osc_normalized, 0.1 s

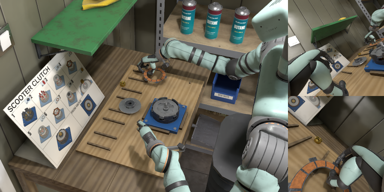R 583 -367 45, 17 12 -98, 99 -2 17, 10, tips 14 23 91, 15 54 92, 6 37 57. L 430 51 116, 36 -54 -76, -72 36 -60, 33, tips 13 -8 92, 13 -70 92, 6 -37 62. Base. Camera 155 795 1043, 26 -69 -68, -94 -35 0

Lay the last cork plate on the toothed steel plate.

[-0.004, 0.009, 0.012, 0.000, 0.000, 0.000, 1.00, 0.000, 0.000, 0.000, 0.000, 0.000, 0.000, 0.000, 0.000, 0.000, 0.000, 0.000, 0.000, 0.000, 0.000, 0.000, 0.18, 0.000, 0.000, 0.000, 0.000, 0.000, 0.000, 0.000, 0.000, 0.000, 0.000, 0.000, 0.000]
